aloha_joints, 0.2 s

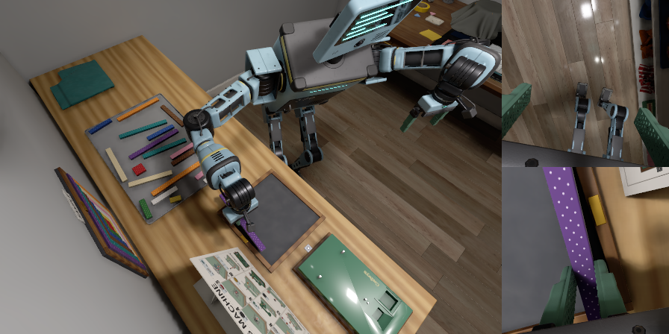R joints 119 64 -82 82 88 -94 -2, 555 -467 59, 1 1 -100, 35 -94 -1, 21. L joints 156 37 -92 95 -61 105 -118, 478 182 295, 0 0 -100, 0 -100 0, 110. Torso joints 320. Base. Camera 882 -550 948, -51 17 -85, 28 96 3
[2.730, 0.642, -1.608, 1.658, -1.066, 1.835, -2.066, 1.00, 2.075, 1.112, -1.427, 1.436, 1.539, -1.634, -0.032, 0.19, 0.320, 0.000, 0.000, 0.000]

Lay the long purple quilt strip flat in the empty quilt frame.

[2.731, 0.643, -1.608, 1.659, -1.065, 1.834, -2.065, 1.00, 2.061, 0.997, -1.423, 1.325, 1.514, -1.616, -0.108, 0.11, 0.320, 0.000, 0.000, 0.000]
